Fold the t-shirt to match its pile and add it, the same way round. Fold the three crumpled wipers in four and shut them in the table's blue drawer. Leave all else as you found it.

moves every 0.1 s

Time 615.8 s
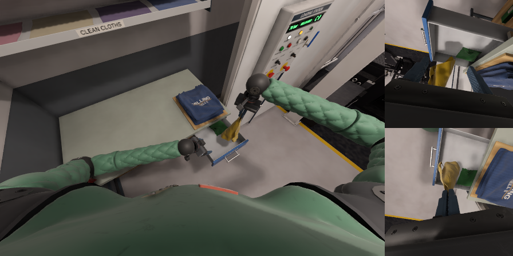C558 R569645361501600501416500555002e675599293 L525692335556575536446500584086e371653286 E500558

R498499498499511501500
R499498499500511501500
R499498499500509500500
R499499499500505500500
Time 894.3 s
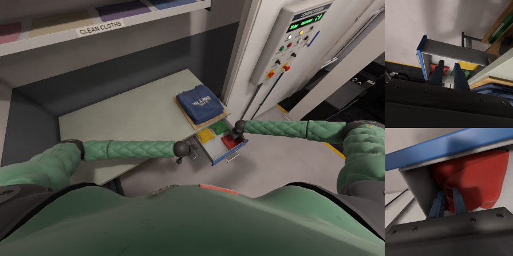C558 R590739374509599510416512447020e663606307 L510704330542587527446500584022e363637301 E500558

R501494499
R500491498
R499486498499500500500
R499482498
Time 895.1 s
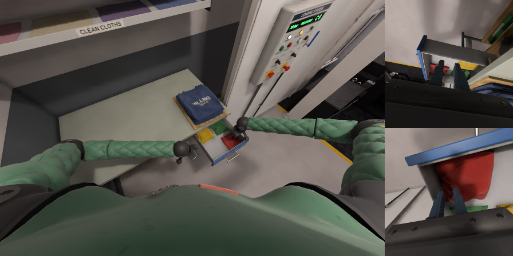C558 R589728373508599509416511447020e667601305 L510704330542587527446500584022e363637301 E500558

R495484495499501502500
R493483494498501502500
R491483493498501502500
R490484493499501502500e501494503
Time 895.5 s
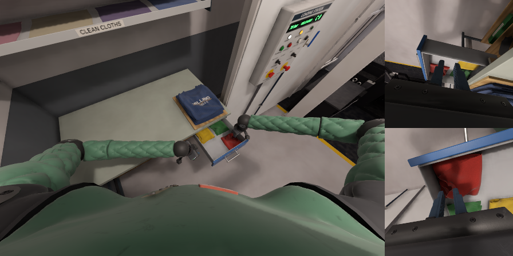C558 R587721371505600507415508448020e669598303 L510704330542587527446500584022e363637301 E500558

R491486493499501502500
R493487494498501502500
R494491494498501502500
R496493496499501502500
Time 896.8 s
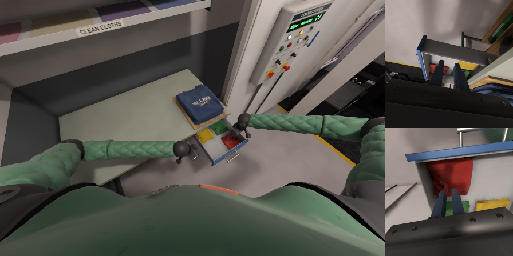C558 R583718369500600504425503434014e670596304 L510704330542587527446500584022e363637301 E500558

R496504501499484500497
R496505500499483500500
R495506500499482500497e491500513
R495507501499481500500
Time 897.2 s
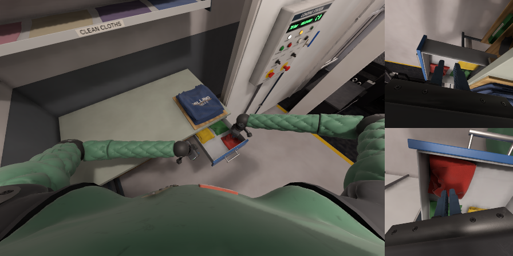C558 R581721369499600502443501418005e668596307 L510705330542587527446500584022e363637301 E500558

R495506502499482499497
R496507501499481499500
R496506500499481499500
R497506501499482499500
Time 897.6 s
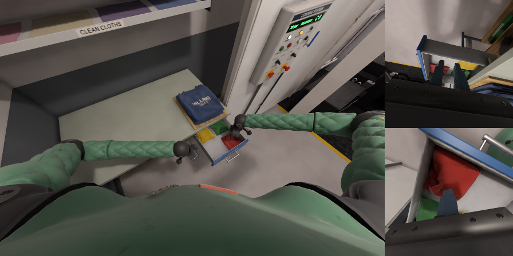C558 R580725370500600500468500405000e665596311 L510705330542587527446500584022e364637301 E500558

R497506501499483499500
R498507501500483499500
R498507501500482499500e489502513
R498508501500481498500e488501515
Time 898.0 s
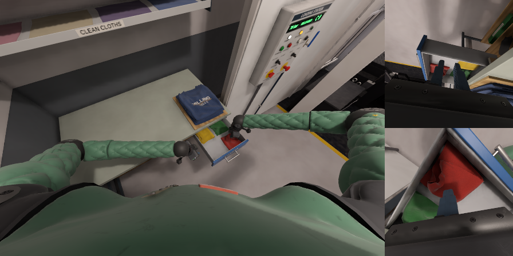C558 R580729371501600500493500400000e663597314 L510705330542587527446500584022e364637301 E500558

R498508501500481497500
R499509501500481497500
R498509502501481497500
R499510501501482497500
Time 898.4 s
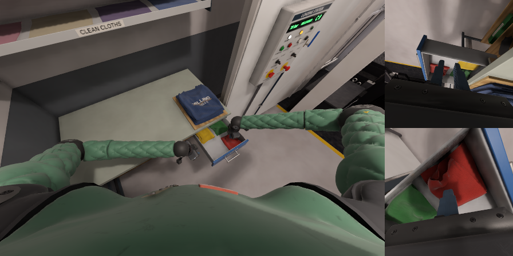C558 R579732372505600501518500402000e659597318 L510705330542587527446500584022e364637301 E500558

R499509500501482497500
R499508501501483497500
R499507501501485497500
R500507501501487498500
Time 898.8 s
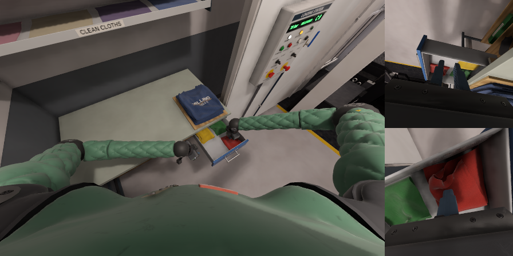C558 R579737373509600504543500410000e656598321 L510705330542587527446500584022e364637301 E500558

R501505501501489499500e492500508
R503504501
R504502503500498499500
R506502504
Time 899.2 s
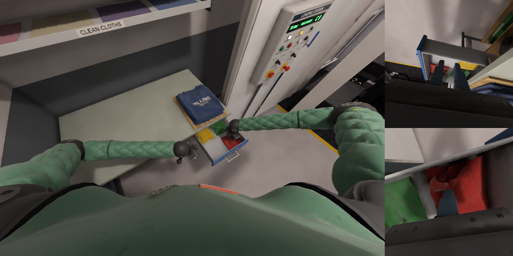C558 R581739373509599505550500413000e655598322 L510705330542587527446500584022e364638301 E500558

R508501506
R510501507
R510501506
R509500505
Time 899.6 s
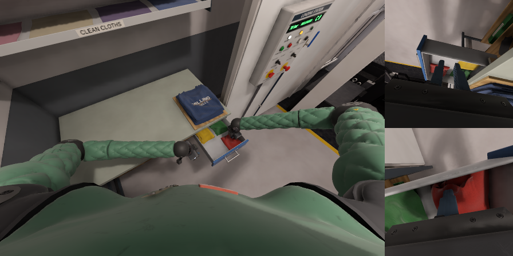C558 R585741377509599505550500413000e655598322 L510705330542587527446500584022e364638301 E500558

R507500504
R504500503
R502500501500500500513
hold
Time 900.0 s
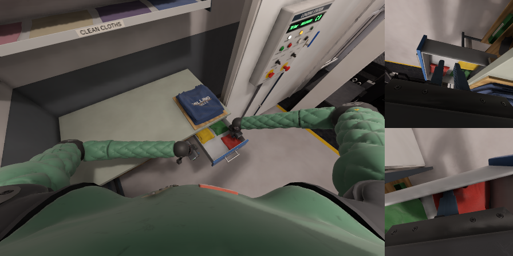C558 R587741378509599505550500413000e655598322 L510705330542587527446500584022e364637301 E500558

hold
hold
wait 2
R499498499501500500506
hold
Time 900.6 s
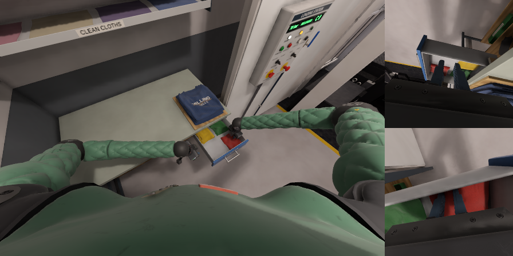C558 R587741378509599505550500413019e655598322 L510705330542587527446500584022e364637301 E500558

R500498500500500500510
hold
R499499500500500500510
R499499499
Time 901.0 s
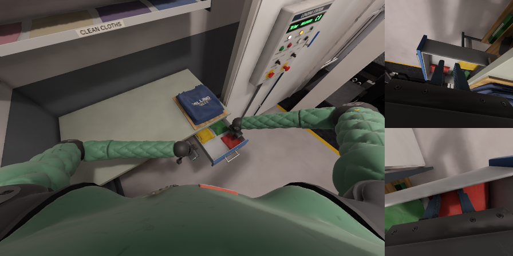C558 R587741378509599505550500413038e655598322 L510705330542587527446500584022e364638301 E500558

R499498499500500500509
R500498499
R500498499500500500510
hold
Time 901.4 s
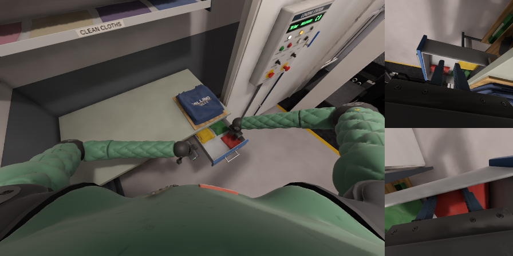C558 R587741378509599505550500413058e655598322 L510705330542587527446500584022e364637301 E500558

hold
R499496499
R499493498
R499489498500500501500
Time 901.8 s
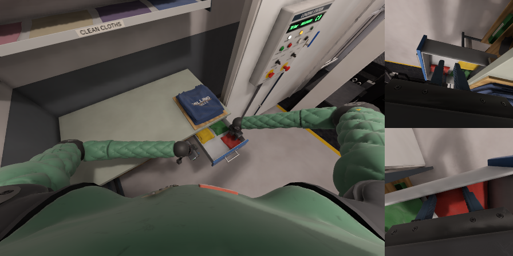C558 R587740378509599505550500413058e656597322 L510705330542587527446500584022e364637301 E500558

R498485497
R498482497499500501500
R498481496
R498482495499500501500
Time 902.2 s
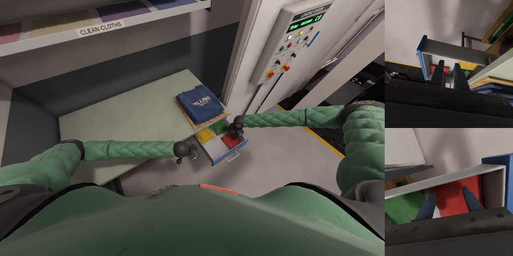C558 R586733377507600504550500413058e659594320 L510705330542587527446500584022e364638301 E500558

R498483495e504490501
R497482495499499502500
R495482493499499502500
R494482490498499502500
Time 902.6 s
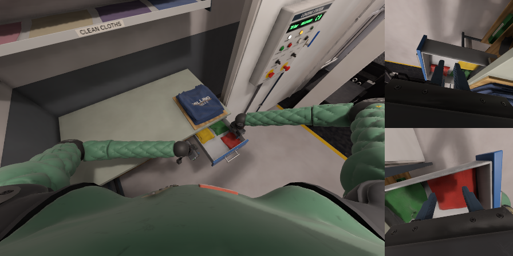C558 R586727375505600503551500414058e662589319 L510705330542587527446500584022e364637301 E500558

R493482489499499502500
R493482489499499502500
R493484489498498502500
R495488492498498502500
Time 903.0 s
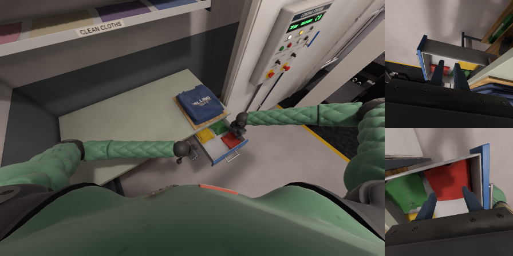C558 R583720371502600501552500415058e665586317 L510705330542587527446500584022e363637301 E500558

R496491494499499502500
hold
R498497498
hold
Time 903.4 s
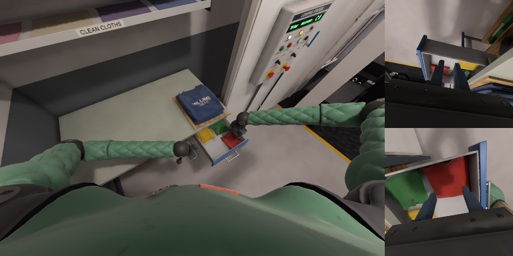C558 R582718370500600500553500415058e666585316 L510705330542587527446500584022e363637301 E500558

hold
R499498493501500500495
R499497485501500501500
R499495474502500501500
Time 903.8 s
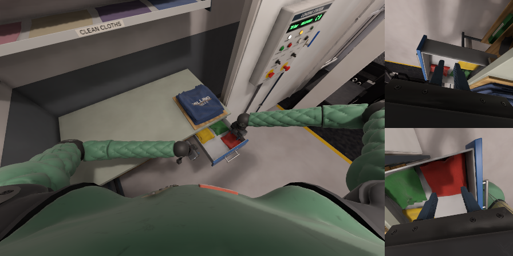C558 R582718366499600501553502415053e668585314 L510705330542587527446500584022e364637301 E500558

R499494466503500502495e511498485
R499494461503500502500
R499494459503500502495
R498495461503500502500
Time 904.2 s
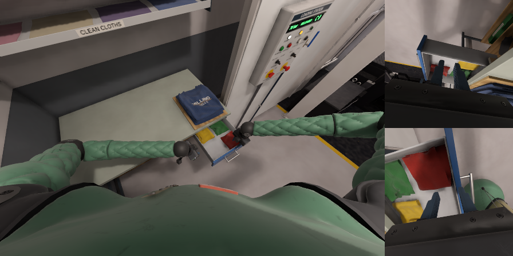C558 R582716350497600506553507415043e674585305 L510705330542587527446500584022e363637301 E500558

R498496466503500501495
R498499472502500501500
R498503474501500501495
R498507477501500501500
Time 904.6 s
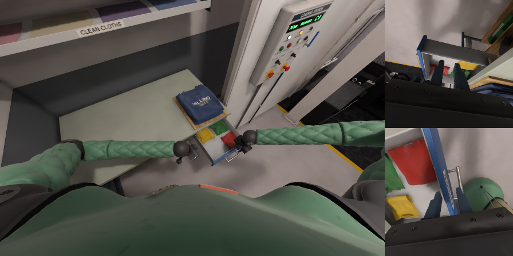C558 R581717339495599509553510416033e678586298 L510705330542587527446500584022e363637302 E500558

R498510478502500501497
R498513480502500501500e499508497
R498514482502500501497
R498515487
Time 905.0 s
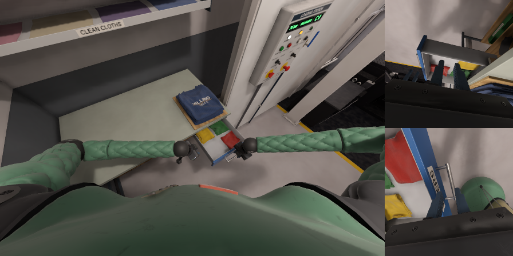C558 R581722332493599511553513416027e678589295 L510705330542587527446500584022e363637302 E500558

R499515491501500501500
R499517496
R499518499
R497521501
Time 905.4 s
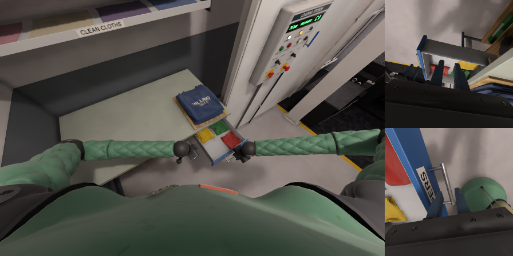C558 R581731330492599512553514416027e676593295 L510705331542587527446500584022e363637302 E500558

R497522502
R497521502
R498519502
R498514502
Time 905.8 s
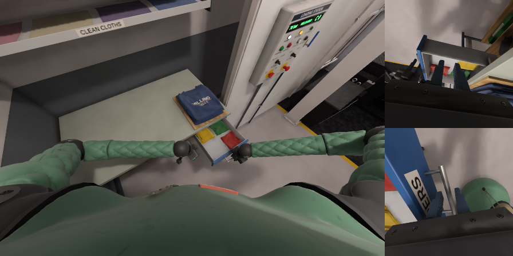C558 R580739331492599512553514416027e673599298 L510705330542587527446500584022e363637302 E500558

R498509500e492506509
R499504499
hold
hold
R499498500500500500495
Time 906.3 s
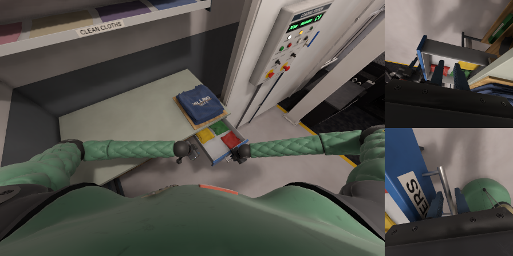C558 R580742332492599512553514416027e671600299 L510705330542587527446500584022e363637302 E500558

hold
hold
hold
R499499499500500500495
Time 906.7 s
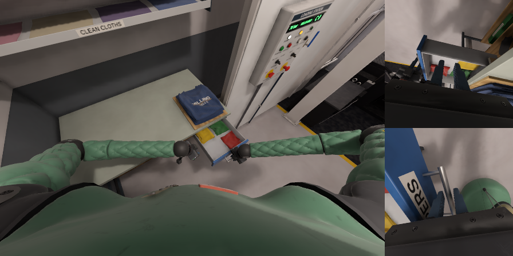C558 R580742332492599512553514416022e671600299 L510705330542587527446500584022e363637302 E500558

hold
hold
hold
R499498500
R498498502501500500500
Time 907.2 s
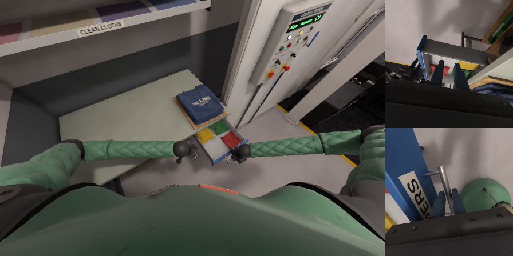C558 R580742332492599511553514416017e671600299 L510705330542587527446500584022e363637302 E500558

R497498503
R496499504501500500497
R495499506
R495499507501500500500
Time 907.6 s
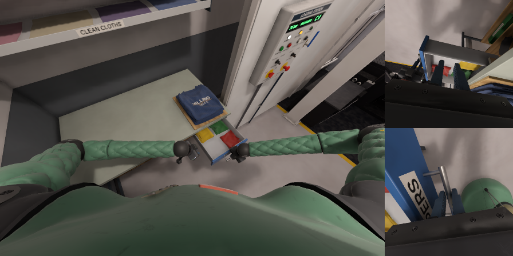C558 R578742334492599513553515416014e670601300 L510705330542587527446500584022e363637302 E500558

R494499508
R494499509501500501500
R493498509502500501500
R493498510
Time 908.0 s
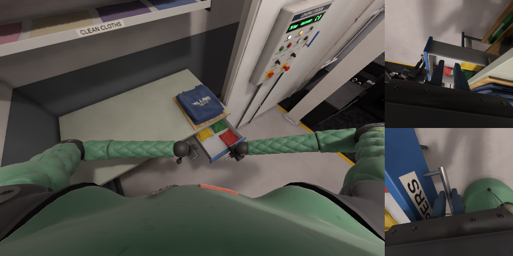C558 R576742338491599514553517417014e669602302 L510705330542587527446500584022e363637302 E500558

R491498511502500501500
R491498512
R491498512502500501500
R490498514502500501500
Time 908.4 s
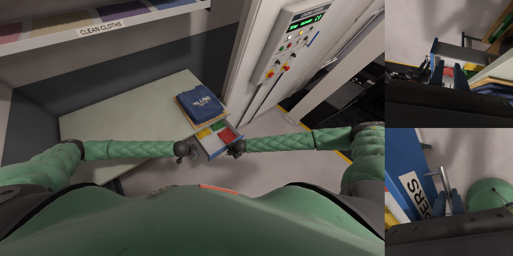C558 R573742343490598516552519417014e667603304 L510705330542587527446500584022e363637302 E500558

R490498514502500501500
R490498514503500502500
R490498514504500502500
R490498514504500502500
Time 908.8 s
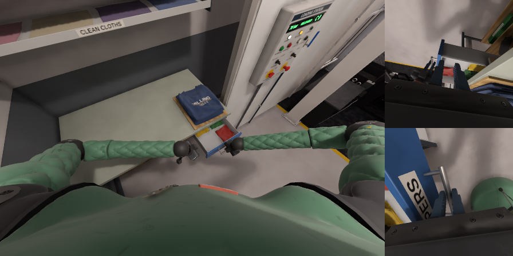C558 R569742349488597520552524418014e665604306 L510705330542587527446500584022e364637302 E500558

R490498515504500503500
R489498515505500503500
R489498516505500503500
R489499516505500503500
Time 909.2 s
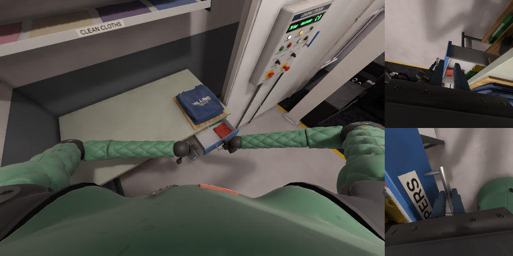C558 R565742356483595526551531420014e663607306 L510705330542587527446500584022e364637302 E500558

R489498516505500503500e492504508
R489498516505500502500e492504508
R489498516504501502500
R489498516504501503500
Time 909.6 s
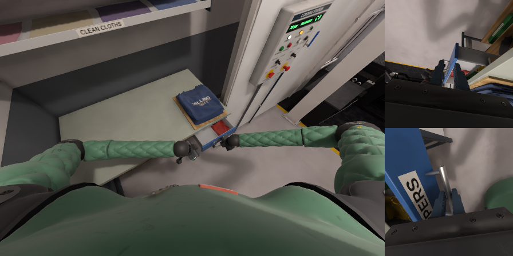C558 R561742362480593532549537421015e661609308 L510705330542587527446500584022e364637301 E500558

R489498516505500503500
R489498516505499503500
R490498515505500503500
R489498515505500503500
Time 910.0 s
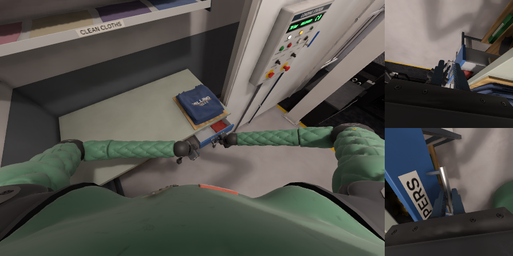C558 R556742369476589538548545424014e659612308 L510705330542587527446500584022e364637302 E500558

R489498515505500502500
R489498515504500502500
R490498514504500503500
R490498513504500503500
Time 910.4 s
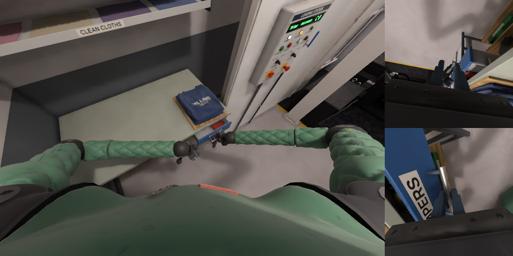C558 R552742375473586543546551427014e656615308 L510705330542587527446500584022e364637301 E500558

R491498513504500502500
R491498513504500502500
R491498512503500502500
R491498512502500501500
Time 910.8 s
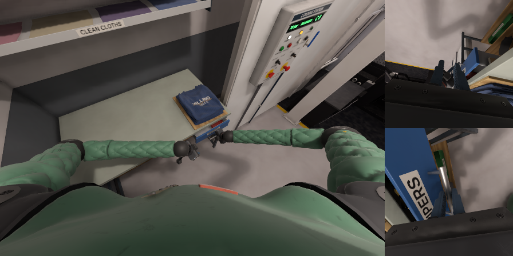C558 R549742381470583546545555429014e654618308 L510705330542587527446500584022e364637302 E500558

R492498511
R493498510
R493498509
R493498509
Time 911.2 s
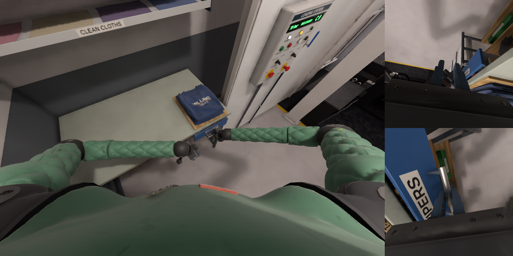C558 R546742385470583547545555430014e651619311 L510705330542587527446500584022e364637301 E500558

R494498508
R495498506
R496498505
R497499503
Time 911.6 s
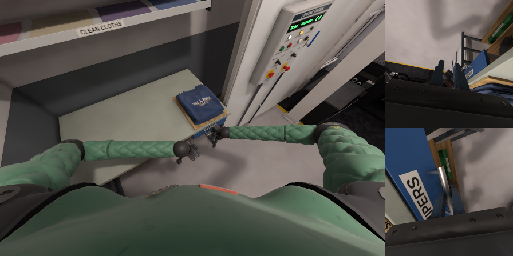C558 R544741389470583547545556430014e649619313 L510705330542587527446500584022e364637301 E500558

R498499501
R498499501
hold
R499499500
hold
